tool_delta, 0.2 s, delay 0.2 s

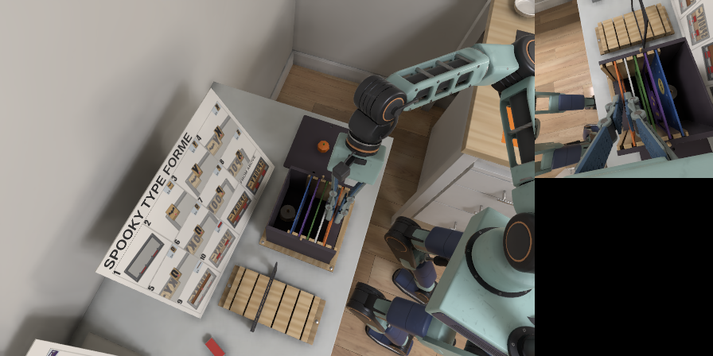R 141 770 256, -17 89 -43, -93 0 36, 8. Base. Camera 892, -1 91 40, 100 1 0

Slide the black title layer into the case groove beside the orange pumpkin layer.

R503501494500500500501 B500500500
